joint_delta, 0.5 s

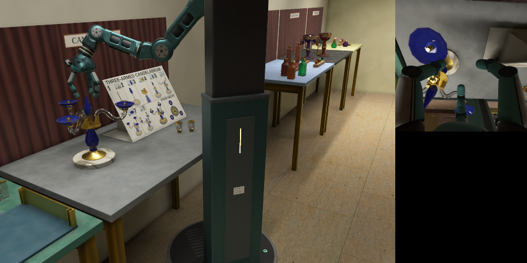R joints -73 34 78 19 -77 152, 199 523 250, -1 0 -100, 22 -98 0, 68, tips 0 -42 152, 37 21 153, -36 21 153. Torso joints 826. Base. Camera -1264 518 587, 89 -29 -35, -31 -95 -2

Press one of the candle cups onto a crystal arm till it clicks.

R560355692534433459486t500507500i493496500m507496500 B500500500
